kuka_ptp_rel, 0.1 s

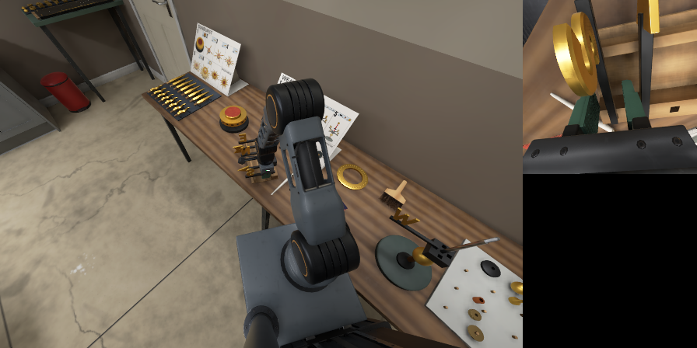R joints -4 45 112 0 23 94, 470 31 48, 0 0 -100, 100 -1 0, 32. Torso joints 532. Base. Camera 8 151 786, 52 -12 -84, -22 -98 0

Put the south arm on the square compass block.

PTP_REL {A1 0.00, A2 0.00, A3 0.01, A4 0.00, A5 -0.02, A6 0.09}
GRIP(0.0)
